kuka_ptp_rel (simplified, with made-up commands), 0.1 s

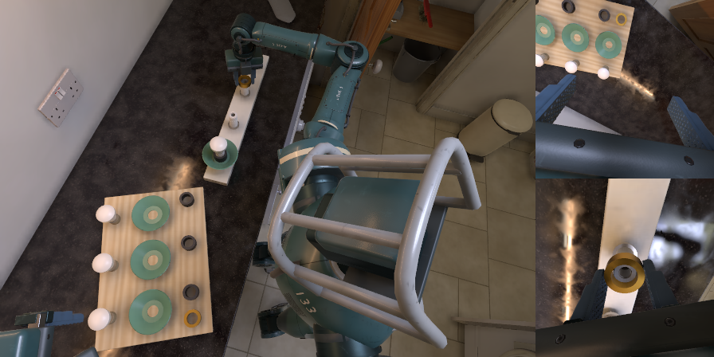R joints 83 123 -85 99 -88 89 63, 164 -645 102, -1 -2 -100, -100 -5 1, 43. L joints 152 5 -134 51 -24 110 -148, 447 102 476, 0 0 -100, 0 100 0, 110. Torso joints 421. Base. Camera 227 49 903, -11 -38 -92, -99 12 7

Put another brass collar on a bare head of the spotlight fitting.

R: PTP_REL {A1 0.00, A2 0.08, A3 -0.75, A4 0.13, A5 -0.11, A6 -0.74, A7 0.02}
R: GRIP(36.9)
